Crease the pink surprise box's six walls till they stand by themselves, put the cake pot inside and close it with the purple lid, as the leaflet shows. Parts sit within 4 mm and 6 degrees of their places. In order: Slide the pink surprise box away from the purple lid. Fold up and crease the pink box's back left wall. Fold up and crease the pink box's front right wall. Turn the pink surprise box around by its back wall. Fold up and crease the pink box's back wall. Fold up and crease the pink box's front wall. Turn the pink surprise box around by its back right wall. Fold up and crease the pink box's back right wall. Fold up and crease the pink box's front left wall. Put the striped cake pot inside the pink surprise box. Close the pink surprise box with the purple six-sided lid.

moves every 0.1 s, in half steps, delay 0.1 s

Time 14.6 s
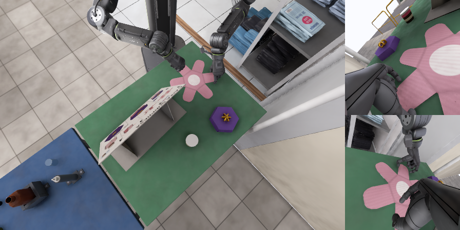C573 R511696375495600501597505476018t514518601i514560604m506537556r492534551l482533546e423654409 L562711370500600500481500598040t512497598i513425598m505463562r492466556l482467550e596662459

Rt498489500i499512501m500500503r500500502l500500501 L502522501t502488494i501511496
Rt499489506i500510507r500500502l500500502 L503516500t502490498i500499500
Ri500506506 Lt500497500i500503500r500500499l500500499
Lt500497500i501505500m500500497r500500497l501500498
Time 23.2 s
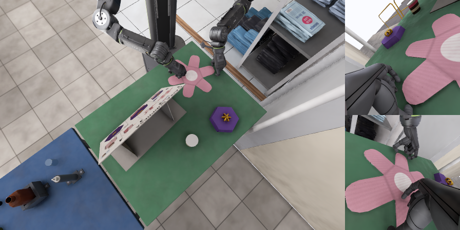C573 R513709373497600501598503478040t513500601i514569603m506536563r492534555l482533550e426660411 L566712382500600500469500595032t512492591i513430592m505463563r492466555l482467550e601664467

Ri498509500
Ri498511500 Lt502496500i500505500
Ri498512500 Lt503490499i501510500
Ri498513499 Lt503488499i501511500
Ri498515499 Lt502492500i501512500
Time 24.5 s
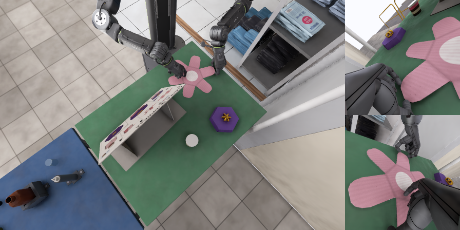C573 R512709373497600500598503478046t513500601i512582601m506536563r492534555l482533550e426660411 L565711381497600498469501595021t512484591i514439591m505463558r492466552l483467547e602663467

Ri500505499 L502494501486500545500t501498499i500503500r500499498l500499499
Ri501502500 L502496501484500547500
Ri501500501 L500496500486500548500
Rt499500500i501498501 L500496500486500548500
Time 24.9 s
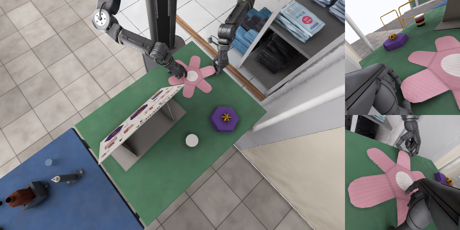C573 R512710372496600500598504478049t513500601i511588600m506536563r492534555l482533550e426660411 L565709381474596491469501595020t512484591i514439591m505463556r492466551l482467546e606664475

Ri502496502 L497494500486500545500
Ri502494502 L496490499487500544500
Ri502493502 L491480498488500537500t501497499i500503499m500500501
Ri502492502 L484470494492500525500
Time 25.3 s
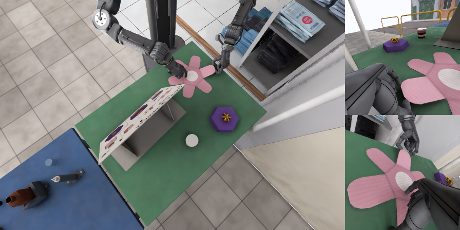C573 R512710372497600500598503478049t512500601i511587601m506536563r492534555l482533550e426660411 L564708381446582482469500595019t512483591i514440591m505463556r492466550l482466546e608665481

Ri503491502 L475462492497500510500
Rt501500500i503490502 L466460490t502497500i501503500
Ri503488502 L459462489m500500499
Ri503487502 L456466487i500502500
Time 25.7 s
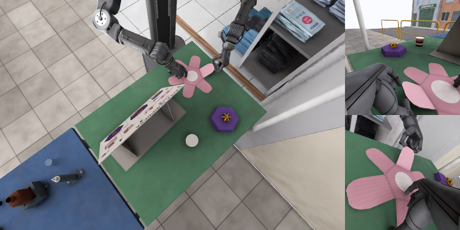C573 R513710372497600500597503478048t512500601i511586601m506536563r492534555l482533550e426660411 L560702380437575480469500595016t513481590i514442590m505463557r492466550l482466546e608665481

Ri503486502 L452472486i500502500e485502472
Ri504485502 L450478485t500499500
Ri503484502 L449486486t500498500i500502500m500500501
Ri503483502 L452492486i500502500
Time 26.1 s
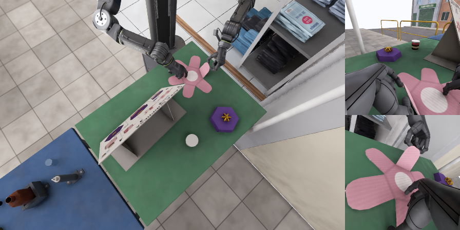C573 R513710372497600500597503478048t513500601i512585601m506536563r492534555l482533550e426660411 L554697378438575480469500595013t514479590i515445591m505463556r492466550l482466546e606665476

Rt498500500i503482502 L458496488t500498500
Rt499500500i504481502 Lt500498500i500502500
Ri503482501 Lt500497500i500502500
Ri503482501 L496500499t501497499i501503499m500500499
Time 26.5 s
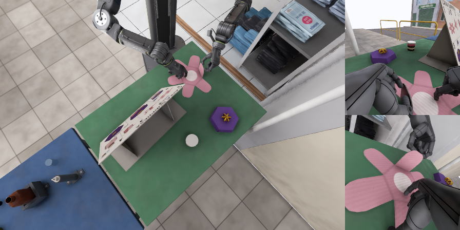C573 R513709372497600500597503478046t512500601i513581601m506536563r492534555l482533550e426660411 L546696375438575480469500595009t514477590i515447591m505463557r492466550l482466546e602667472

Ri502483501 L497500500t501497499
Rt501500500 Li500502500l500500499
R497500500500500500500 Li500502500r500499499
Lt501498500
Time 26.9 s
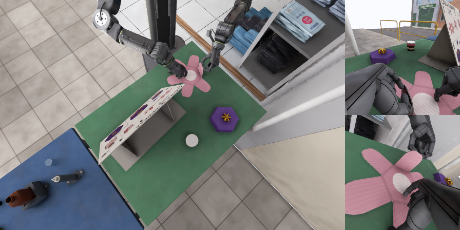C573 R513709372497600500597503478044t512500601i513578602m506536563r492534555l482533550e426660411 L545696375438575480469500595005t514474589i516450590m505463556r492466550l482466546e602667472

Lt500498500m500499499
Ri500498500
Ri500503501 L500498503t500498500
R497506503500500503500i499505501 Lt500502501i499497501m500500504r500501503l500500503
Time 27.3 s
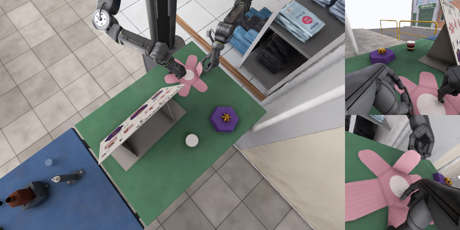C573 R513709372498600500597502478038t513500601i515565603m506536563r492534555l482533550e426660411 L545696375438575480469500595003t515472589i516451590m505463556r492465549l482466545e602667472

R496514505502498507500i499508500 L502500501t500502501
R496518505i498510500 Li499497501l500500503
R496520505502498507500i498512500 Lm500500502r500500502l500500502
R496518502i499514500 Lm500500502
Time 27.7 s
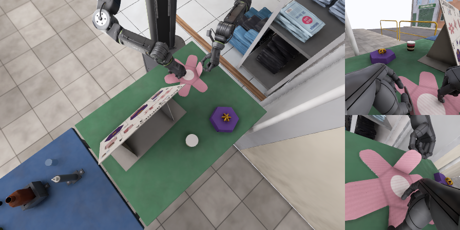C573 R512709372496600500597504478039t513500601i514567602m506536563r492534555l482533550e426660411 L545696375438575480469500595005t514473590i515448591m505463559r492466552l482466547e602667472

Ri499515500 Lr500500502l500500501
Ri499517500 Lm500500502
Ri499519500
Rt499500500i500520499 Lr500500501l501500501
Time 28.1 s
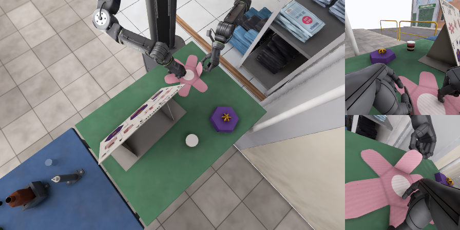C573 R512709372496600501598504479040t513500601i513569601m506536563r492534555l482533550e426660411 L545696375438576480469500595006t514474590i515447591m505463561r492466554l482466549e602667472

Ri499522499 Lr500501501l501501501
Ri500523498 L503502497
Ri499522497 L504504495
Ri500519497
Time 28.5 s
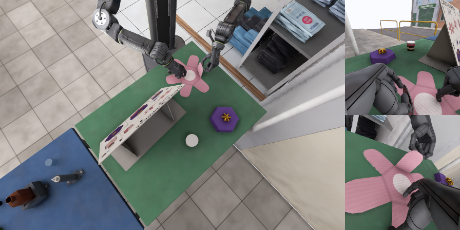C573 R512709372496600501598504479045t512500601i512579602m506536563r492534555l482533550e426660411 L545696375438576480469500595006t514474590i515447591m505463562r492466555l482467550e602667472

hold
Ri501505499
Ri501498501
Ri501493503
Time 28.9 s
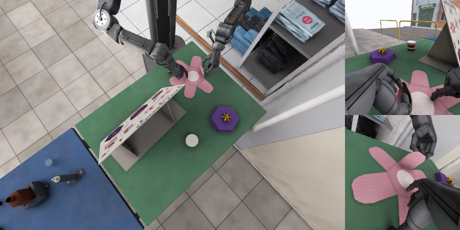C573 R512710372496600501598504479053t512500601i512595598m506536563r492534555l482533550e426660411 L546696374438575480469500595006t514474590i515447591m505463562r492467555l482467550e602667472

Ri501490504 L500498503500504497500t500503500i500497500
Ri502487504 L505502509498514490500
Ri502484504 L510504513497526482500i500498500
Ri502481504 L510506516496536473500
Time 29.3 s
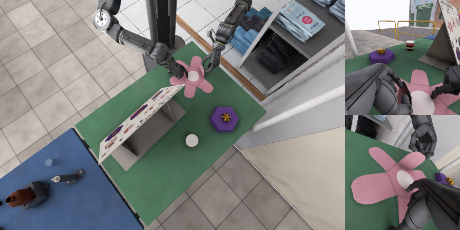C573 R512710372496600500598504479052t512501601i511593599m506536563r492534555l482533550e426660411 L546696375439577482474502596009t514476590i515445591m505463562r492467555l482467550e602667472

Ri503479504 L507504514496540471500t500503500i499497500
Ri503477503 L501502514496540471500
Ri503475503 L498502514497540472500t500503500i500497500
Ri503475502 L497504516497538472500t499504500i499496500
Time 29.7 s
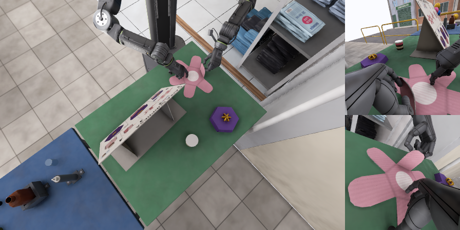C573 R513710372497600500598503479049t512500601i512588600m506536563r492534555l482533550e427660411 L548698378450586493497507600013t514478590i514442591m505463562r492467555l482467550e605662471

Ri503476502 L496504515497540472500
Ri503478501 L494504513496540471500t499506500i499495500
Ri502480501 L494504510495540472500t500503500i500497500
L494508508495538472500t499506501i499495500
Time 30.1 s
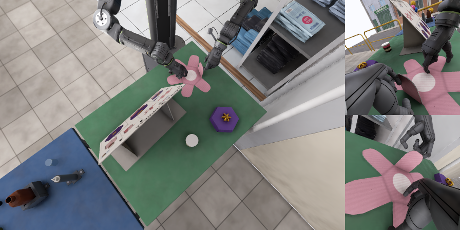C573 R513709372497600500598503479044t512500601i513577601m506536563r492534555l482533550e426660411 L548699381465594501522507597020t513483590i514438591m505463562r492467555l482467550e606658468

L493508502496538471500t500503501i500497500
Rt501500500i502487501 L493510499496540471500t499506501i499494500
Ri502488501 L494508498496540471500t499503500i500497500
Ri502489501 L496512499497540472500t499507503i499492504
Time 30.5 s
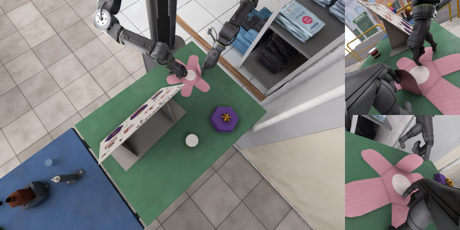C573 R513709372497600500598503479043t512500601i513575602m506536563r492534555l482533550e427660411 L548700381482598504545504589028t513489591i513432591m505463562r492467555l482467550e605656464

Ri501489501 L498514499497538472500t500502500i500496501
Ri501490501 L503520500498534475500t500506506i500491507
L507524501497528479500t500503503i500494504
Ri501491501 L509526502497518487500t500507508i501492508
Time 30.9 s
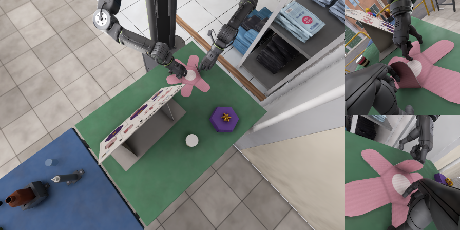C573 R513709372497600500598503479043t513500601i513575602m506536563r492534555l482533550e427660411 L549703381499600504564497577038t512494595i512424597m505463562r492467555l482467550e602654460

R495514503502502507500t499502497i500494496 L509530505i501493505
R504500501502512507500t500505494i500497494 L506534505i501496505
R513486497501522506500t500504494i500497494 L505534504i500500502e497506500
R506478490500534503500t500504494i500498494 L500524503i500503501
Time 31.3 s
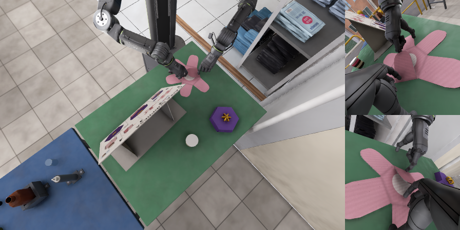C573 R513710372495600501597505475037t513504597i513571597m506536563r492534555l482533550e427660411 L550708381503600503568496573047t512500601i513417603m505463562r492467555l482467550e602655460

R493482484497540500500t500503497i500501498 Li500504500
R480496478498544499500t500509500i500492499m500500498r500500499l500500499 Li500505500
R474502475498546499500t500501498i500499498m499500500r500500501l501500500 Li500507500
R472504477498546499500t500504500i500496499m500500499r499500500l501500500 L502514501t499500500i500508500
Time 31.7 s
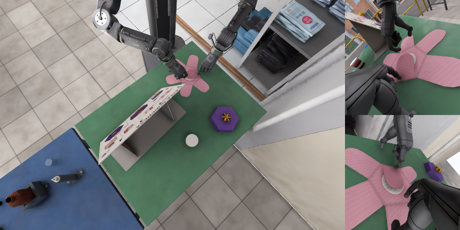C573 R512707370495600502588505453030t513510594i513568594m506537562r492534555l482533550e426659411 L550709382502600502568498573048t512500601i513416602m505463562r492467555l482467550e602655461

R475504479498546499500t501510498i502491497m500500498r500501498l500500498 Lt500501500i500508501
R479506482497544497500t500499498i500502499m500500501r500501500l500500501 Li500509501
R480508483496544499500t500496498m500500501r500500501l500500501 Lt501500500i500510501
R480510483496546499500 Lt499500500i500511501
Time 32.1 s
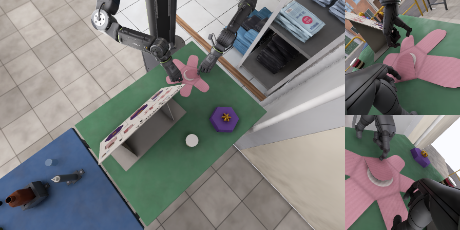C573 R508708366497600502575504433022t513515592i514562592m505536561r492534554l482533549e424661412 L550709381502600502568498573048t512500601i513417601m505463562r492467555l482467550e602655461

R480510483498546499500 Lt499500500i500511501
R482510485498546499500 Lt499500500i500511502
R485510487498544499500e507510504
R488508490496544499500 Lt501500500i500509502
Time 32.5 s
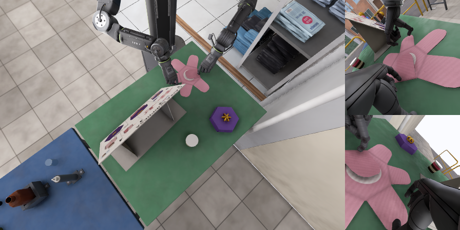C573 R504710363498600501551502414032t513509591i513570591m505536562r492534556l482533550e424664414 L550709381502600502568498573045t512500601i513421601m505463562r492467555l482467550e602655461

R491508492496542499500 Li500509501
R494504495497530500500
Li500509501
hold
